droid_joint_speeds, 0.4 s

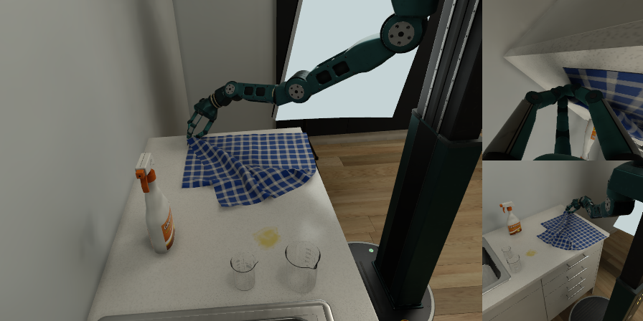R joints 31 48 38 34 -30 -164, 719 -241 31, 60 40 -69, -62 78 -8, 0, tips 0 -3 152, 8 4 153, -8 4 153. Torso joints 719. Camera 548 929 688, -1 -83 -56, -100 5 -5

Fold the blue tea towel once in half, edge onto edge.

[0.02, 0.01, -0.03, 0.05, 0.00, -0.06, 0.80, 0.000, -0.115, 0.044, 0.118, 0.069, 0.067, -0.118, 0.069, 0.066, 0.000]
